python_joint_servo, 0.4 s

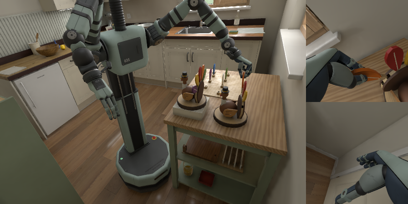R joints 156 -14 -41 128 -42 0 -11, 453 -295 355, 0 0 -100, 100 0 0, 81, tips 13 -10 103, 18 89 104, 3 90 105, -11 90 102. L joints 134 24 -27 96 -17 7 13, 555 452 240, 20 -24 -95, -81 -59 -2, 3, tips 11 -28 105, 20 -42 105, 5 -45 105, -9 -36 47. Torso joints 812. Base. Camera 977 -443 699, -71 45 -55, 60 79 -11
right.servo_j([2.724, -0.250, -0.714, 2.239, -0.726, -0.008, -0.200])
right.gripper.move(0.081)
right.move_thumb(0.013, -0.010, 0.103)
right.move_index(0.018, 0.089, 0.104)
right.move_middle(0.003, 0.090, 0.105)
right.move_ring(-0.011, 0.090, 0.102)
left.servo_j([2.345, 0.412, -0.467, 1.683, -0.290, 0.118, 0.226])
left.gripper.move(0.003)
left.move_thumb(0.011, -0.028, 0.105)
left.move_index(0.020, -0.042, 0.105)
left.move_middle(0.005, -0.045, 0.105)
left.move_ring(-0.009, -0.036, 0.047)
torso.move(0.812)
base.move(0.000, 0.000, 0.000)

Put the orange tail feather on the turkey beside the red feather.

left.servo_j([2.343, 0.413, -0.460, 1.671, -0.280, 0.105, 0.247])
left.gripper.move(0.000)
left.move_thumb(0.015, -0.044, 0.099)
left.move_index(0.018, -0.037, 0.103)
left.move_middle(0.005, -0.040, 0.103)
